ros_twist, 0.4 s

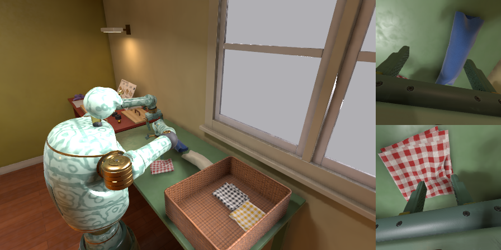R 460 136 65, -2 -6 -100, 46 89 -6, 47. L 552 370 166, 14 0 -99, 99 1 14, 103. Base. Camera -69 -872 819, 54 73 -43, 80 -60 0

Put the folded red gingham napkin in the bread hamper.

right_twist: {linear: {x: 0.000, y: 0.018, z: -0.016}, angular: {x: -0.01, y: 0.00, z: 0.03}}
right_gripper: {position: 0.047}
left_twist: {linear: {x: 0.000, y: 0.000, z: 0.000}, angular: {x: 0.00, y: 0.00, z: 0.00}}
left_gripper: {position: 0.103}
cmd_vel: {linear: {x: 0.000, y: 0.000}, angular: {z: 0.000}}
